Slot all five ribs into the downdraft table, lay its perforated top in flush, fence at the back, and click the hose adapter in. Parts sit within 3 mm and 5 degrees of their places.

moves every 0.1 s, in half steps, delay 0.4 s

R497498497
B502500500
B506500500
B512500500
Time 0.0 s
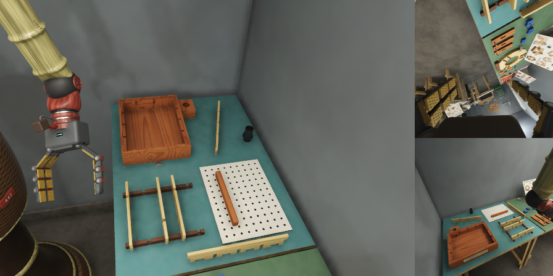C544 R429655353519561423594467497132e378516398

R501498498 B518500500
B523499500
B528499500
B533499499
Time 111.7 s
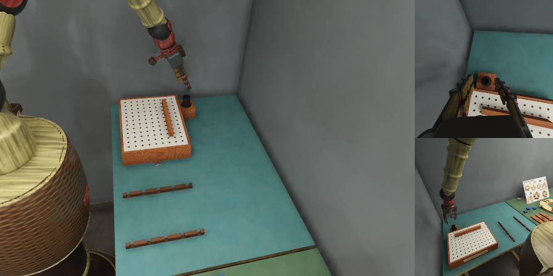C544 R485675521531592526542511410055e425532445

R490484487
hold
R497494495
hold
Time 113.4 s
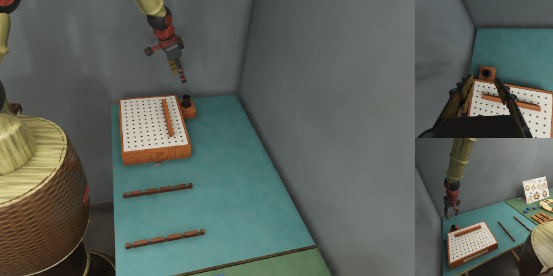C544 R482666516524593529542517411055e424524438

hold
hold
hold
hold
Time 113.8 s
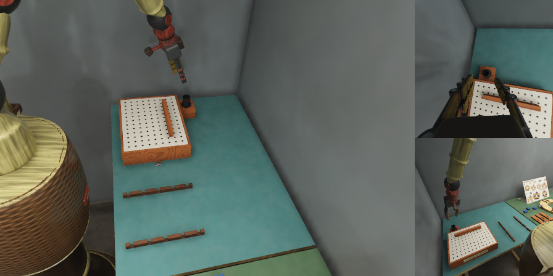C544 R482666516524593529542517411055e424524438

hold
hold
hold
hold
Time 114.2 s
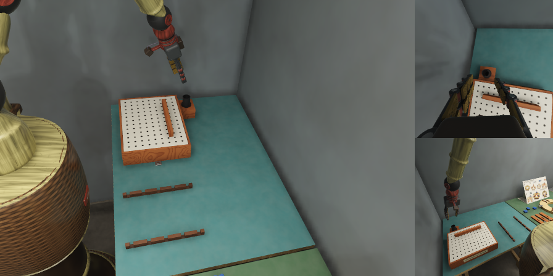C544 R482666516524593529542517411055e424524438

done
